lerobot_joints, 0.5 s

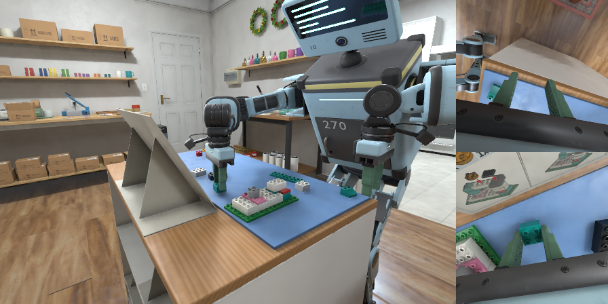R joints 112 18 -79 65 -103 93 59, 634 -126 37, 0 -1 -100, -22 -98 1, 30. L joints 128 52 -98 126 -89 85 -14, 419 212 74, -1 1 -100, 100 5 -1, 46. Torso joints 318. Base. Camera 1013 414 304, -59 -77 -24, -79 61 -2
{"right_j1.pos": 112.4, "right_j2.pos": 17.8, "right_j3.pos": -79.1, "right_j4.pos": 65.4, "right_j5.pos": -102.9, "right_j6.pos": 93.2, "right_j7.pos": 58.9, "right_grip.pos": 28, "left_j1.pos": 128.4, "left_j2.pos": 52.0, "left_j3.pos": -98.1, "left_j4.pos": 126.0, "left_j5.pos": -89.0, "left_j6.pos": 85.4, "left_j7.pos": -13.6, "left_grip.pos": 42, "t1.pos": 318.1, "forward.pos": 0.0, "left.pos": 0.0, "turn_left.pos": 0.0}

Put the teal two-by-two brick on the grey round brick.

{"right_j1.pos": 117.9, "right_j2.pos": 7.4, "right_j3.pos": -78.0, "right_j4.pos": 59.4, "right_j5.pos": -100.7, "right_j6.pos": 97.5, "right_j7.pos": 56.3, "right_grip.pos": 0, "left_j1.pos": 128.4, "left_j2.pos": 52.0, "left_j3.pos": -98.1, "left_j4.pos": 126.0, "left_j5.pos": -89.0, "left_j6.pos": 85.4, "left_j7.pos": -13.6, "left_grip.pos": 42, "t1.pos": 318.2, "forward.pos": 0.0, "left.pos": 0.0, "turn_left.pos": 0.0}
